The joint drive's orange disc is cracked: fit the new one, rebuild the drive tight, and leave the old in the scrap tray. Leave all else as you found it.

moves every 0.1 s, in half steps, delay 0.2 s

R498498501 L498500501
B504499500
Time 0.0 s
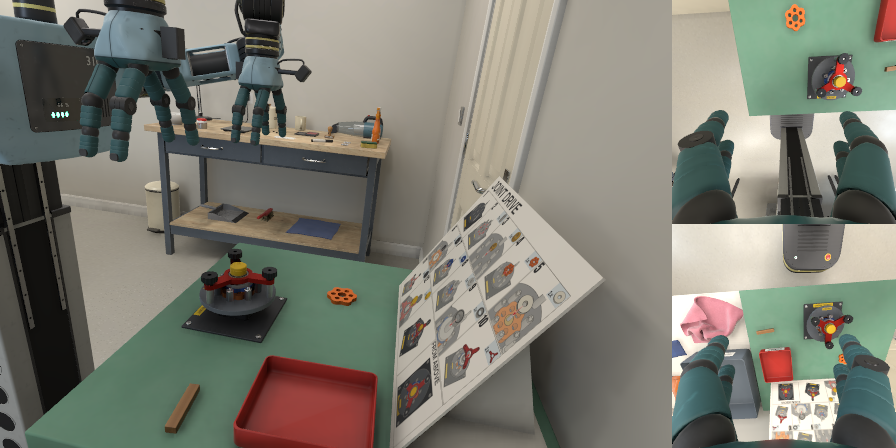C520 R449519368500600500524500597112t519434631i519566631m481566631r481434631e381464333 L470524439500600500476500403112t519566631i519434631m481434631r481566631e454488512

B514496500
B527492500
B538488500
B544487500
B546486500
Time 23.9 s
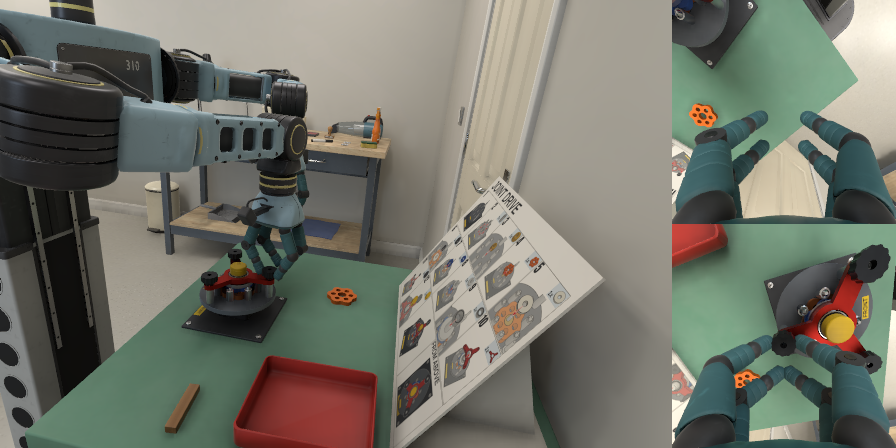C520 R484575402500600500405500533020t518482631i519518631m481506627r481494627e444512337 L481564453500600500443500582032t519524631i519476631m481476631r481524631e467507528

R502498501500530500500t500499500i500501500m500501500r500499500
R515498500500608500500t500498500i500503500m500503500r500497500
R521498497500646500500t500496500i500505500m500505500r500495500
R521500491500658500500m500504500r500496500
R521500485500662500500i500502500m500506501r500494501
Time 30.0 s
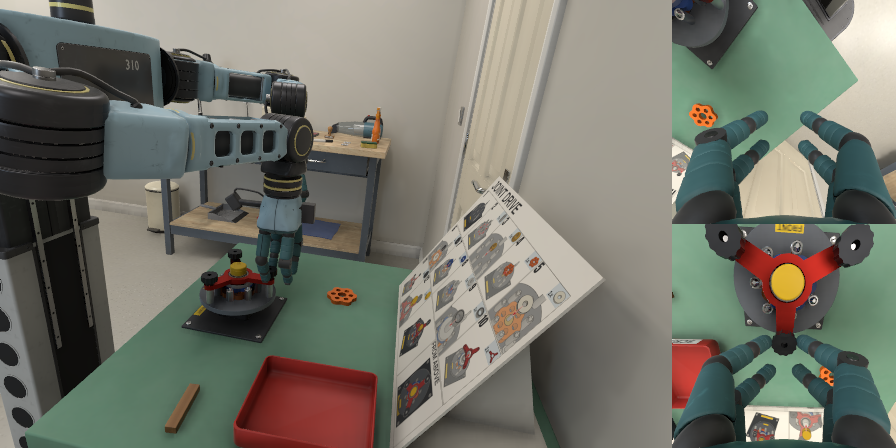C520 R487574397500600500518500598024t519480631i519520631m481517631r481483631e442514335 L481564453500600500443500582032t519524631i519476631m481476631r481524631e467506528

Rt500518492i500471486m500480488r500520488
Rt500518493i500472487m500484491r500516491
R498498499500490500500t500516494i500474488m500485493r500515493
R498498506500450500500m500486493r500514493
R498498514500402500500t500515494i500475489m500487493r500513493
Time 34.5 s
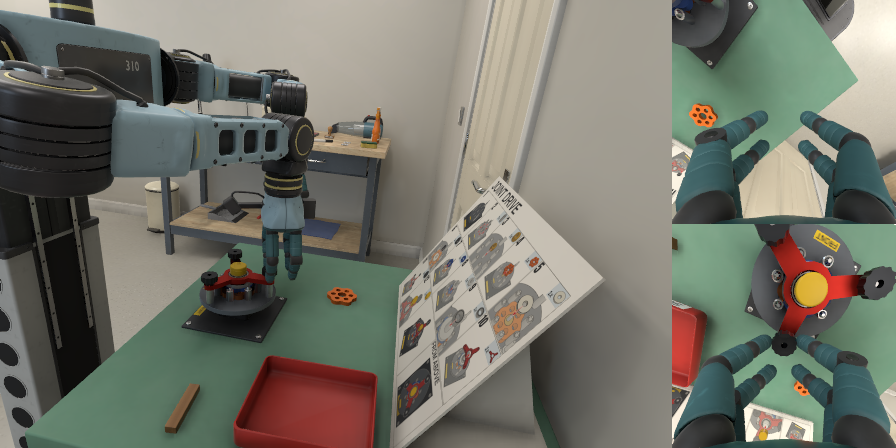C520 R487574399500600500485500599024t519480631i519520632m481516631r481483631e443514336 L481564453500600500443500582032t519524631i519476631m481476631r481524631e467507528

Rt500516493i500474488m500476489r500523489
Ri500474488m500478489r500522489
Rt500515494i500475489m500486493r500514493
Rt500512496i500479492m500492497r500508497
R499498504500472500500t500510497i500482493m500495498r500506498
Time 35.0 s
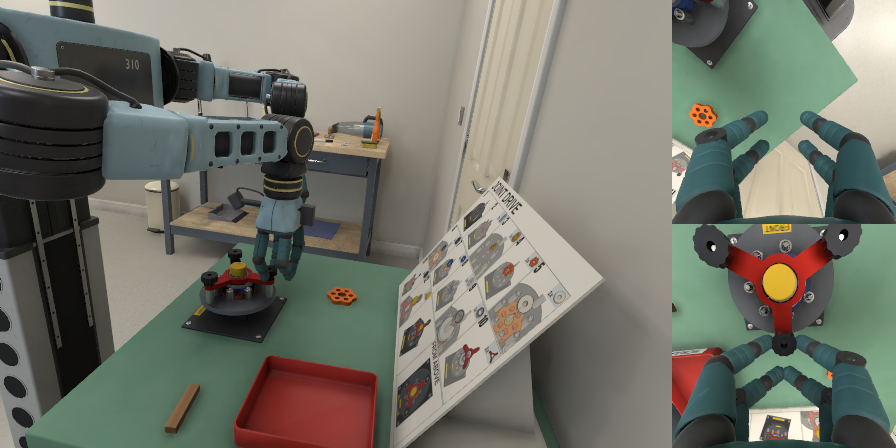C520 R487574397500600500524500597019t519483630i519518631m481505627r481494627e442514335 L481564453500600500443500582032t519524631i519476631m481476631r481524631e467506528

R499498510500426500500t500509498i500484495m500496499r500504499
R497498518500382500500t500508498i500486495m500498499r500502499
R492498521500354500500t499506498i500489496m500500501r500500501
R488498522501342498500t499504498i500491497m500502501r500498501
R482498520501338498500t500503499i500493498m500503501r500497501
R479498517500338500500i500494498m500504501r500496501
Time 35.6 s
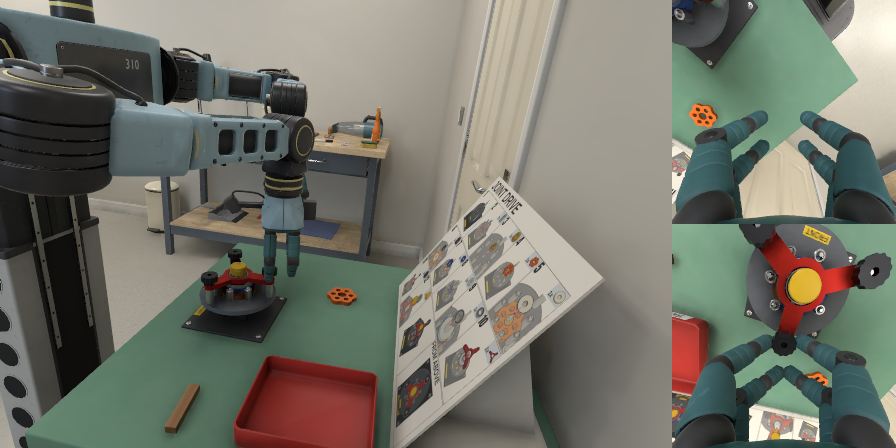C520 R487574399500600500475500597021t519482631i519519631m481506628r481493628e443513336 L481564453500600500443500582032t519524631i519476631m481476631r481524631e467506528

R476500512500338500500t500503499m500504501r500496501
R473500507500338500500t500505499i500493498m500501500r500499500
R472498503500338500500t500507498i500490497m500497499r500503499
R480498499500392500500t500503499i500495498m500498499r500502499
R494500500500484500500t500499500i500501500m500500501r500500501
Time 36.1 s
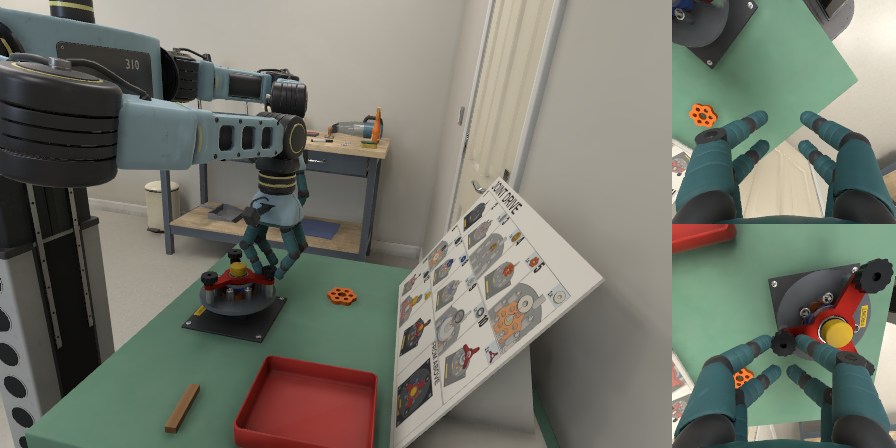C520 R483574403500600500402500522022t519481631i519519631m481511629r481489629e444512337 L481564453500600500443500582032t519524631i519476631m481476631r481524631e467506528

R508500500500574500500t500498500i500503500m500504501r500496501e504500507
R519500499500632500500t500496500i500505500m500506501r500494501
R522498494500654500500t500496500
R522498487500660500500i500502500m500504500r500496500
R517498482500662500500t499500500m500507501r500493501
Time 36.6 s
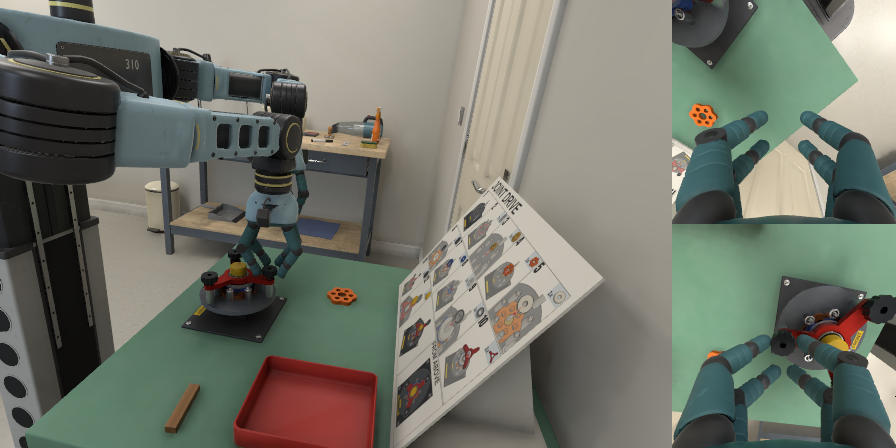C520 R482574403500600500401500511026t519479631i519521631m481512629r481488630e444511337 L481564453500600500443500582032t519524631i519476631m481476631r481524631e467506528

R514500479501662498500t500501500m500507501r500493501
R508500477501662498500t500505500i500495500m500502501r500499501
R505500474500662500500t500505500m500499501
R500498484500610500500t500505500i500495500
R499498498500516500500t500502499i500496499m500497499r500503499
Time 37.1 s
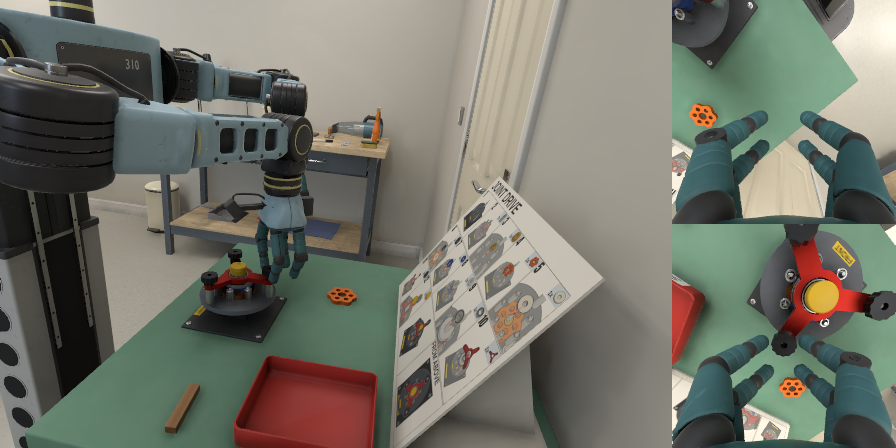C520 R486574400500600500464500593029t519477631i519522631m481519630r481480630e443513336 L481564453500600500443500582032t519524631i519476631m481476631r481524631e467506528

R497498512500426500500t500509496i500484494m500486494r500514494
R493498519500368500500t500516493i500473487m500475488r500524488
R488498522500346500500t500519491i500470484m500473486r500526486e510482511
R482498520500340500500t500520492i500469484r500519490e508482508
R479498517500338500500m500483491
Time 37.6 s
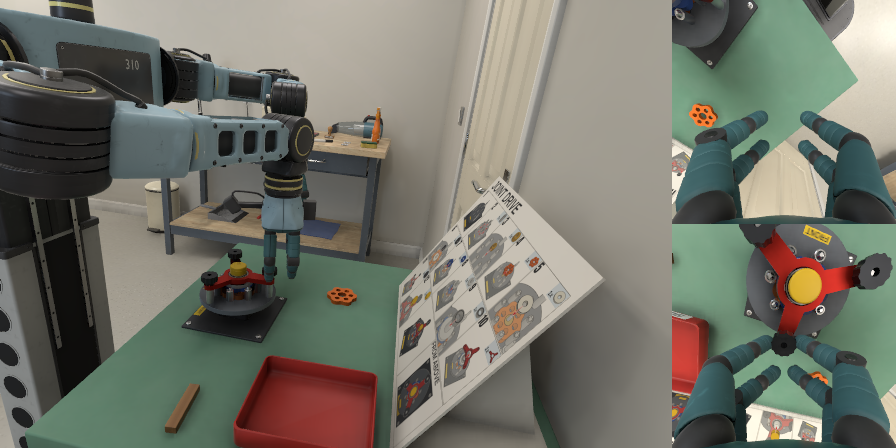C520 R487574399500600500475500597020t519482630i519518631m481507627r481493627e443514336 L481564453500600500443500582032t519524631i519476631m481476631r481524631e467506528

R476498512500338500500
R473498507500338500500t500519492i500471485m500484491r500516491
R471498500500338500500t500517493i500473487m500486492r500514492
R480498499500390500500t500509497i500486494m500493496r500507496
R494498500500484500500t499500500i500499500m500500499r500501500
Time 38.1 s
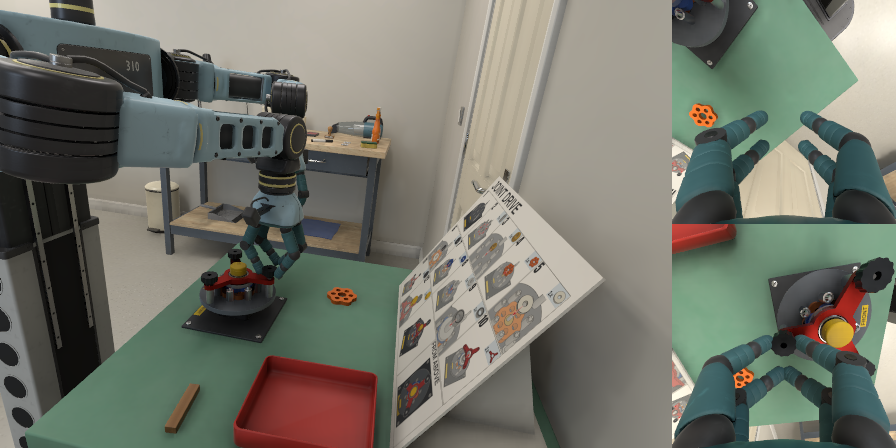C520 R483574403500600500403500522019t519482630i519517630m481505627r481495626e444511337 L481564453500600500443500582032t519524631i519476631m481476631r481524631e467507528

R508498500500574500500t500498500i500502500m500502500r500498500
R517498498500632500500t500496500i500504500m500504500r500496500
R521498493500654500500
R522500487500660500500
R519500482500662500500t500501500m500507502r500493502
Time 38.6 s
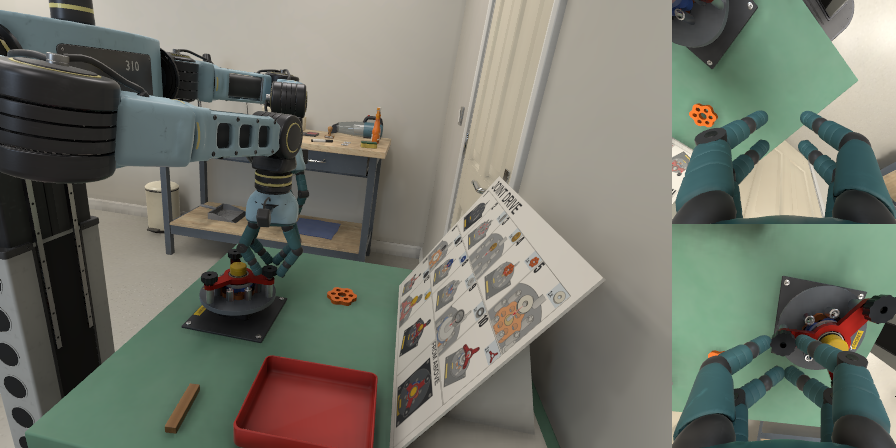C520 R483574403500600500402500521026t519478630i519520631m481508627r481492627e444512337 L481564453500600500443500582032t519524631i519476631m481476631r481524631e467507528

R514500479500662500500t500500501m500510503r500490503
R508498477500662500500t500503501i500496501m500507504r500493505
R503498474501662498500t500503501r500496503
R499498479501636498500t500504500e491504487
R498500485500588500500t500502499i500497498m500497499r500502499e496496493
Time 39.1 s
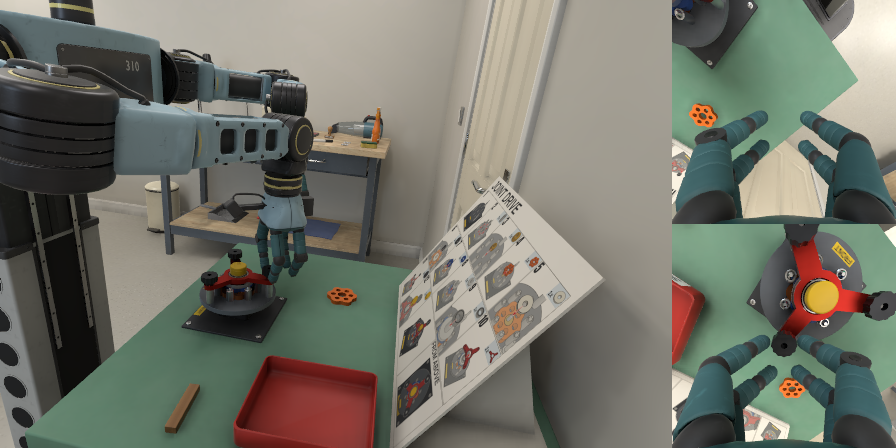C520 R486574400500600500464500593027t519478631i519521631m481517629r481483629e444513336 L481564453500600500443500582032t519524631i519476631m481476631r481524631e467507528

R498500493500544500500t500509496i500485493m500486494r500514494e499496498
Rt500516493i500474487m500475488r500525488
Rt500516493i500474488
Rt500509497i500484494m500495498r500506498
Rt500506498i500488496m500500501r500500501
